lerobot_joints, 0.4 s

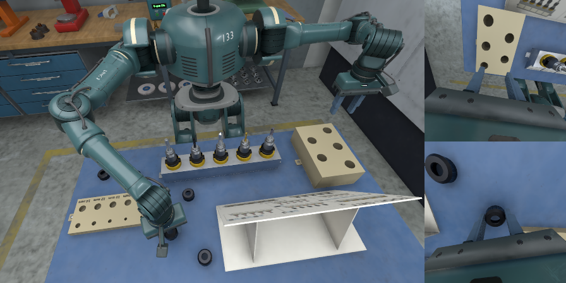R joints 89 29 -111 75 -86 69 -151, 545 -182 31, 1 -1 -100, 27 -96 1, 41. L joints 101 91 -84 123 100 -105 29, 316 397 237, 0 0 -100, -8 -100 0, 46. Torso joints 425. Base. Camera 760 -64 690, -64 6 -77, 13 99 -3
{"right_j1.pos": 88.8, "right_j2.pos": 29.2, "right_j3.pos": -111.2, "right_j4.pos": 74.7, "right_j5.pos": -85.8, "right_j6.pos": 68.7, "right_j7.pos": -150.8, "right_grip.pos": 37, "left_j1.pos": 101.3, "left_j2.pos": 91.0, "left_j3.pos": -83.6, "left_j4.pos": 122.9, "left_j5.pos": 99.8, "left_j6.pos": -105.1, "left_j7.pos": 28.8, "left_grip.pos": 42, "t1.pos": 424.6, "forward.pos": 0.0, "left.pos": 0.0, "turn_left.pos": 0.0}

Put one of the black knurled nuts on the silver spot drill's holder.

{"right_j1.pos": 96.8, "right_j2.pos": 31.6, "right_j3.pos": -108.5, "right_j4.pos": 88.8, "right_j5.pos": -84.5, "right_j6.pos": 75.6, "right_j7.pos": -152.4, "right_grip.pos": 27, "left_j1.pos": 101.3, "left_j2.pos": 91.0, "left_j3.pos": -83.6, "left_j4.pos": 122.9, "left_j5.pos": 99.8, "left_j6.pos": -105.1, "left_j7.pos": 28.8, "left_grip.pos": 42, "t1.pos": 424.7, "forward.pos": -0.2, "left.pos": -0.2, "turn_left.pos": 0.0}
